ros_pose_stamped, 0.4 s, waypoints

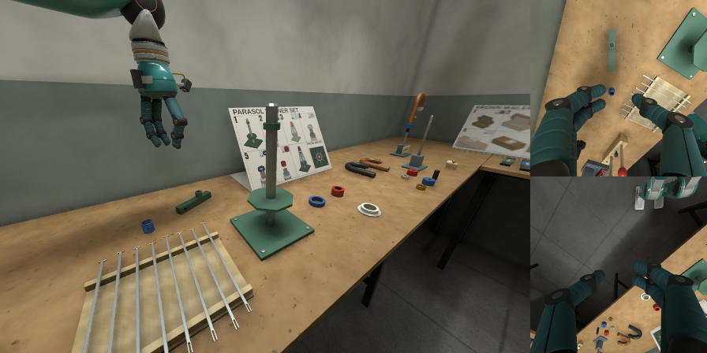R 339 -331 314, 0 -1 -100, 0 100 -1, 38, tips 0 -28 146, 12 27 146, -12 27 147. L 544 307 206, -2 0 -100, -32 -95 0, 36, tips 0 27 145, 12 -26 146, -12 -26 147. Base. Head 11 23. Camera 194 18 285, 90 17 -39, 19 -98 0
right_pose: {position: {x: 0.3392, y: -0.3308, z: 0.3143}, orientation: {x: -0.001, y: -1.000, z: 0.004, w: 0.001}}
right_gripper: {position: 0.0378}
right_thumb: {thumb_x: 0.0000, thumb_y: -0.0279, thumb_z: 0.1456}
right_index: {index_x: 0.0115, index_y: 0.0269, index_z: 0.1464}
right_middle: {middle_x: -0.0115, middle_y: 0.0271, middle_z: 0.1468}
left_pose: {position: {x: 0.5443, y: 0.3071, z: 0.2055}, orientation: {x: 0.986, y: -0.163, z: -0.009, w: 0.001}}
left_gripper: {position: 0.0360}
left_thumb: {thumb_x: 0.0000, thumb_y: 0.0272, thumb_z: 0.1452}
left_index: {index_x: 0.0115, index_y: -0.0257, index_z: 0.1464}
left_middle: {middle_x: -0.0115, middle_y: -0.0259, middle_z: 0.1467}
base: {forward: 0.0000, left: 0.0000, turn_left: 0.000}
head: {pan: 0.191, tilt: 0.401}

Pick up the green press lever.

right_pose: {position: {x: 0.3392, y: -0.3306, z: 0.3147}, orientation: {x: -0.001, y: -1.000, z: 0.004, w: 0.001}}
right_gripper: {position: 0.0377}
right_thumb: {thumb_x: 0.0000, thumb_y: -0.0275, thumb_z: 0.1457}
right_index: {index_x: 0.0115, index_y: 0.0266, index_z: 0.1471}
right_middle: {middle_x: -0.0115, middle_y: 0.0276, middle_z: 0.1471}
left_pose: {position: {x: 0.6037, y: 0.3080, z: 0.0508}, orientation: {x: 0.987, y: -0.159, z: -0.006, w: 0.000}}
left_gripper: {position: 0.0361}
left_thumb: {thumb_x: 0.0000, thumb_y: 0.0273, thumb_z: 0.1452}
left_index: {index_x: 0.0115, index_y: -0.0259, index_z: 0.1464}
left_middle: {middle_x: -0.0115, middle_y: -0.0260, middle_z: 0.1461}
base: {forward: -0.0001, left: 0.0001, turn_left: 0.000}
